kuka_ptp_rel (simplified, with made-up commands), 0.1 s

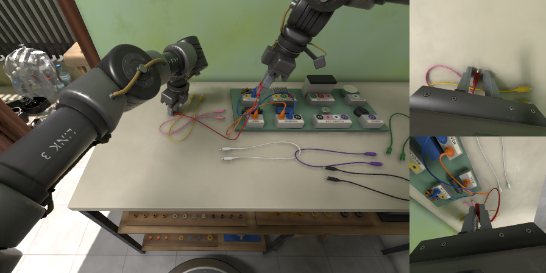R joints 115 26 -110 84 -67 29 73, 603 -168 190, 5 28 -96, -98 17 0, 10. L joints 94 -14 -142 30 -68 33 21, 699 128 18, 12 23 -97, 87 -50 -1, 28. Torso joints 645. Base. Camera 128 0 536, 64 0 -77, 0 -100 0

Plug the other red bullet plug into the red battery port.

R: PTP_REL {A1 -0.06, A2 -0.08, A3 -0.07, A4 -0.23, A5 0.02, A6 0.08, A7 -0.14}
R: GRIP(0.0)
L: PTP_REL {A1 -0.19, A2 -0.25, A3 -0.62, A4 -0.54, A5 0.19, A6 0.61, A7 -0.04}
